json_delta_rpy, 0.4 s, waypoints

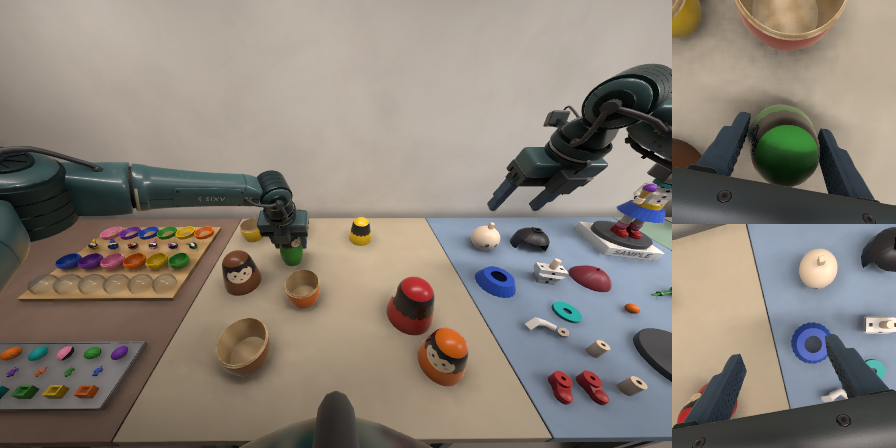R 507 -363 1025, 35 -1 -94, -1 -100 0, 75. L 578 122 857, 34 0 -94, 0 -100 0, 62. Base. Head 0 36. Camera 117 0 1257, 81 0 -59, 0 -100 0

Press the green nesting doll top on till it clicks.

{"left": {"position": {"x": 2.0, "y": 3.0, "z": 12.0}, "grip": 0.47}, "base": {"forward": 0.2, "left": 0.0, "turn_left": 0.0}}
